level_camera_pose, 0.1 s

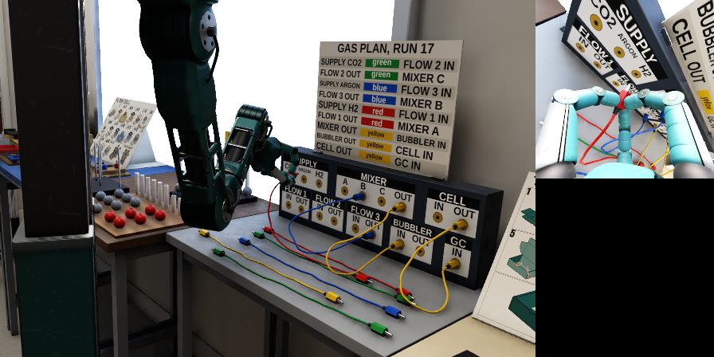R 75 292 1330, 68 58 45, 71 -34 -62, 12, tips 0 -17 136, 7 4 135, -15 8 136. Base. Camera 456, 1 22 98, 100 -3 0
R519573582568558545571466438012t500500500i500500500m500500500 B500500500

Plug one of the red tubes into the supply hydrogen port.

R527577585569563536568463436000t500506496i499500500m507494494
